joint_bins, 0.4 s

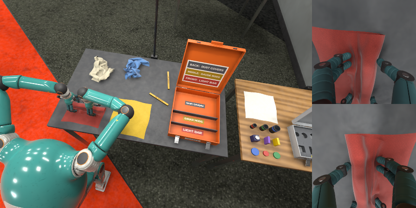R joints 121 56 -75 111 98 -90 -98, 464 -73 26, 0 -1 -100, -100 -1 0, 60, tips 0 -39 145, 12 37 147, -12 37 147. L joints 143 57 -105 111 -70 69 78, 464 73 25, 0 -1 -100, 100 2 0, 59, tips 0 39 145, 12 -38 147, -12 -38 146. Torso joints 316. Base. Camera 38 -569 1124, 46 5 -89, 19 -98 5

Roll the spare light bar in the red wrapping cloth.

131 130 129 134 132 127 133 121 128 128 128 128 128 128 128 128 128 131 130 130 134 130 129 132 121 128 128 128 128 128 128 128 128 128 129 128 128 128
